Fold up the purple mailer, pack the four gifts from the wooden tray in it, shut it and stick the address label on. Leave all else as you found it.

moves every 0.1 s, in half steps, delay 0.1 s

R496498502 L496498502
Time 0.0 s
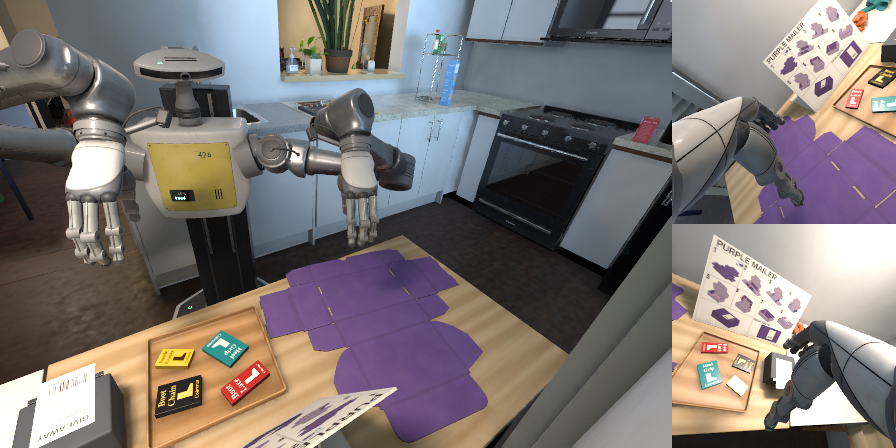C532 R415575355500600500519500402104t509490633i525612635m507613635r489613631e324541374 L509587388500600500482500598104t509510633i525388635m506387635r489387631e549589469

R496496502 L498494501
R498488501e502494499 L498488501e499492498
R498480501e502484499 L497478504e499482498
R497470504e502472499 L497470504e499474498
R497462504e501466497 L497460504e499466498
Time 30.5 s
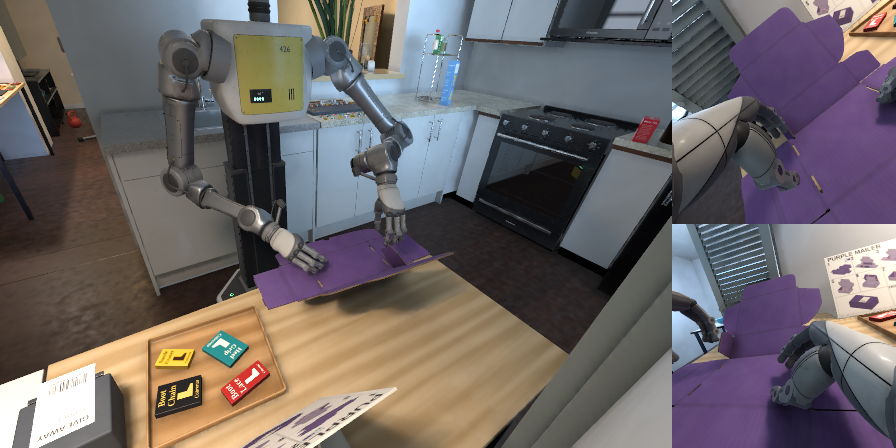C532 R493643428581559507528472408039t514523634i525578635m507578635r489578631e372614493 L540628444492599494467503594066t512490634i525408635m506408635r489408631e563587552

Rt499494501 L520526601483494532500
L517554600483494532500
L520560601482494530500
Rt499494501 L520562601482492530500
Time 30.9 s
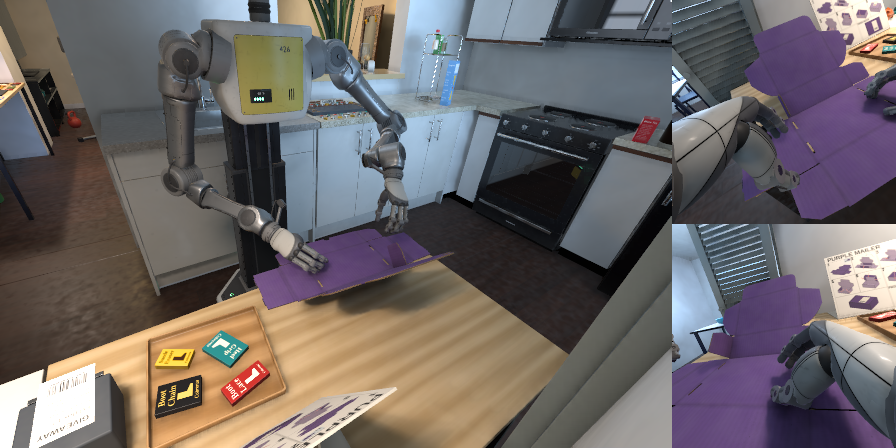C532 R493643428580559507528472408038t514524634i525578635m507578635r489579631e372614493 L543633464471594481463507593066t512490634i525409635m506408635r489408631e562583581

Rr497484496 L520560601483492532500
L519562599483494532500
Rt499494501 L518562597482494530500
L503570569482496534500
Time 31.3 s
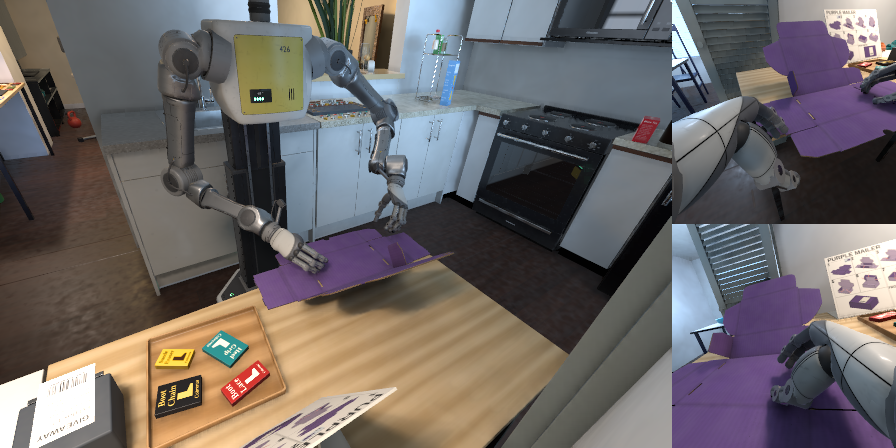C532 R493643428580559507528472408038t514524634i525578635m507578635r488579631e372614493 L547644484453583468457510590066t512490634i525409635m506408635r489408631e557575602

Rr498484496 L486578530480498538500
Rt499494501 L472568494482502534500
L459544479486502528500
L455508474493502517500
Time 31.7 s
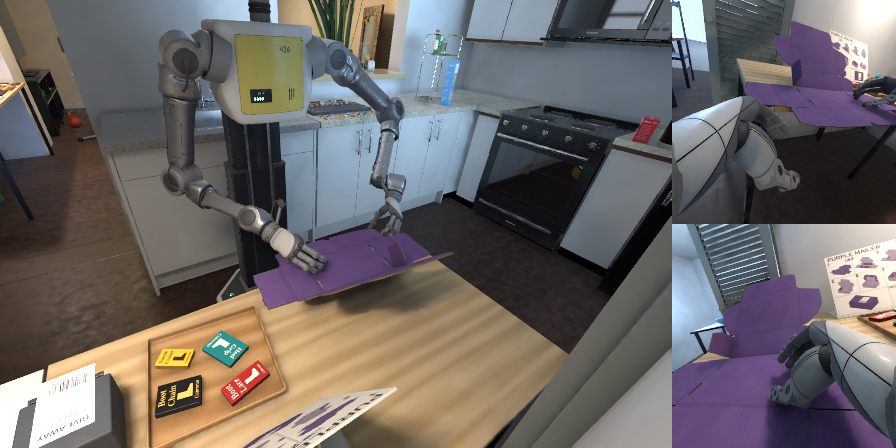C532 R493643428580559507528472408038t514524634i525578635m507578635r489579631e372614493 L543658489436564458454511588066t512490634i525409635m506408635r489408631e562572599

L459476479
L472440481505500493500
L480418484511498478500
Rr498483496 L475410479518498466500e415536566
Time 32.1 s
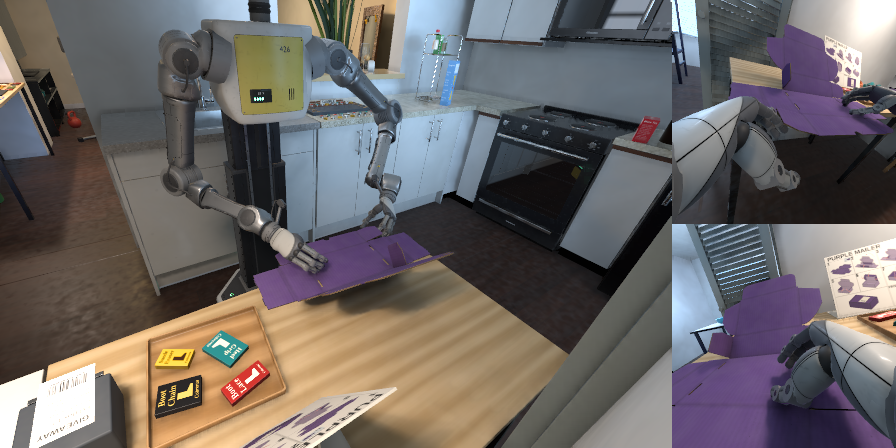C532 R493643428580559507528472408038t514524634i525578635m507578635r489579631e372614493 L536651485434563458454510588065t512490634i525409635m506408635r489408631e560575598

L466418475524496456500e403560538
L452434469527494449500
L439454467529494448500i500499501
L428480466532494449500
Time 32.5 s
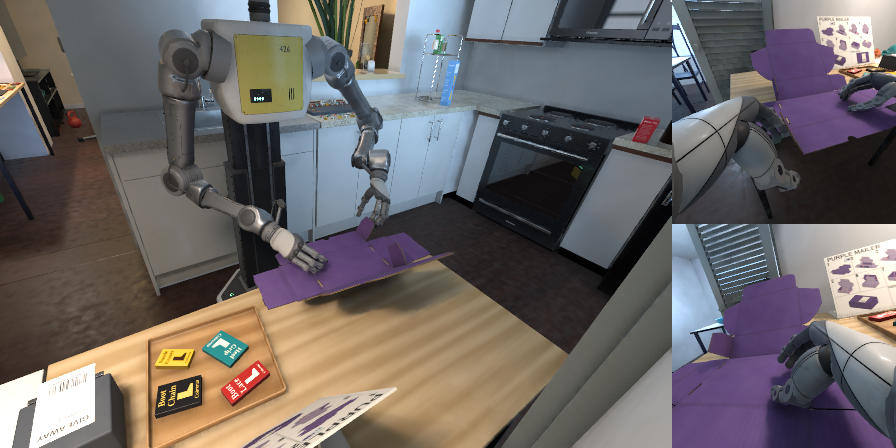C532 R493643428581559507528472408038t514524634i525578635m507578635r489579631e372614493 L529637481459586470454509588065t512490634i525409635m506408635r489408631e542585607

L419504466532494449500
L420532465530496454500i501500500
Rr498482496 L427554464528498458500
L446554472522500470500
